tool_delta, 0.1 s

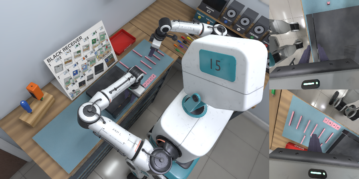R 237 966 803, -8 100 3, -32 0 -95, 0. L 110 1024 508, 0 100 0, -78 0 62, 32. Base. Camera 1109, 12 87 48, 99 -14 0

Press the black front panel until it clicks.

L500500497500500500468
